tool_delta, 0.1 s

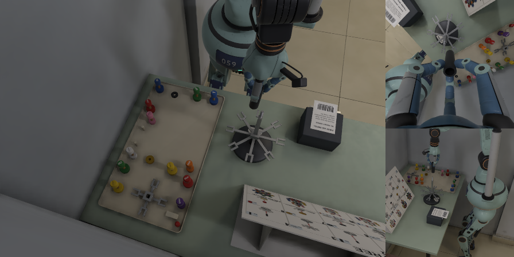R 124 568 392, -1 100 -1, -99 -1 -16, 20, tips 0 -19 146, 16 9 146, -14 8 146. Base. Camera 1677, -6 89 45, 100 7 0

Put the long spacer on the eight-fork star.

R506478507501500500485t500508497i490494495m509495495 B500500500
